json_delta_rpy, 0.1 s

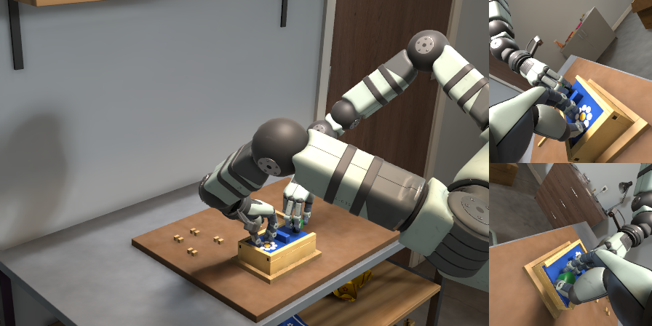R 480 -59 88, 0 0 -100, 0 100 0, 20, tips 21 29 103, 21 59 105, 5 63 105, -8 35 53. L 507 47 80, -4 -21 -98, 19 96 -21, 15, tips 13 -25 105, 20 -53 105, 6 -52 105, -8 -34 55. Base. Camera -125 1115 771, 50 -78 -38, -83 -56 4

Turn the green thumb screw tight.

{"right": {"rotation": {"roll": 0.1, "pitch": 0.1, "yaw": 0.1}, "grip": 0.51, "middle": {"middle_x": 0.2, "middle_y": 1.1, "middle_z": 0.2}}, "left": {"position": {"x": 0.6, "y": -0.3, "z": -0.3}, "grip": 0.20, "thumb": {"thumb_x": -1.0, "thumb_y": -0.7, "thumb_z": -0.5}}}
